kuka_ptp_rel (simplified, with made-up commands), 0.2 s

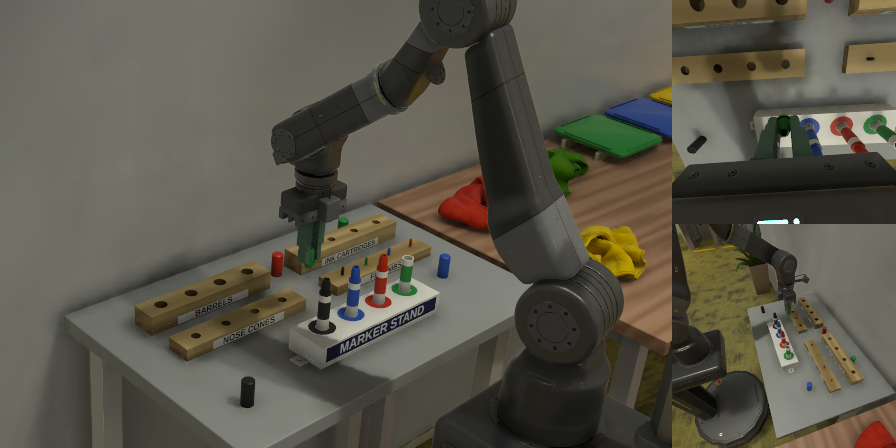R joints -11 36 92 1 52 10, 530 25 145, 0 1 -100, 1 -100 -1, 15. Torso joints 492. Base. Camera -517 1135 960, 60 -67 -44, -72 -69 8

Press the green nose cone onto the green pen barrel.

PTP_REL {A1 5.26, A2 -2.90, A3 2.20, A4 -0.01, A5 0.73, A6 -5.25}
GRIP(8.6)
